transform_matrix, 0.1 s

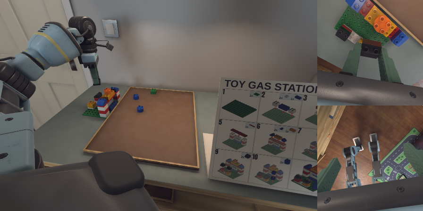R 339 -135 178, 0 0 -100, 0 -100 0, 110. L 315 714 160, 0 0 -100, -37 -93 0, 30. Base. Head 53 34. Camera 182 71 424, 50 66 -57, 80 -60 0
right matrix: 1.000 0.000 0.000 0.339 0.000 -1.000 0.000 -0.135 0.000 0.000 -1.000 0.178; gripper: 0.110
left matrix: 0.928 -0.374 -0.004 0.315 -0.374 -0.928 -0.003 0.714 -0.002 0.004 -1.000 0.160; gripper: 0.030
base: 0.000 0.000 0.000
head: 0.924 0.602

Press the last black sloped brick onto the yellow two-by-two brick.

left matrix: 0.834 -0.551 -0.004 0.279 -0.551 -0.834 -0.002 0.740 -0.002 0.004 -1.000 0.129; gripper: 0.001
